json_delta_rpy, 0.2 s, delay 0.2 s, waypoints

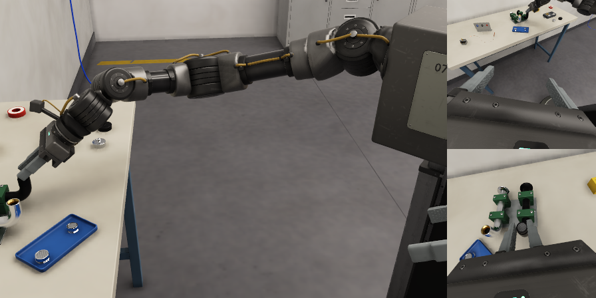R 628 -771 105, 65 -44 -62, -57 -82 -1, 23. L 509 56 299, 18 -82 -54, -98 -10 -18, 110. Camera 1054 146 717, -67 -53 -52, -63 78 1

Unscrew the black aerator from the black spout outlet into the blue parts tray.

{"right": {"position": {"x": 3.0, "y": -1.6, "z": -0.2}, "rotation": {"roll": -0.2, "pitch": 0.4, "yaw": 22.0}, "grip": 0.00}, "left": {"position": {"x": 2.3, "y": -0.9, "z": -1.3}, "rotation": {"roll": 0.1, "pitch": 0.1, "yaw": 0.0}}}
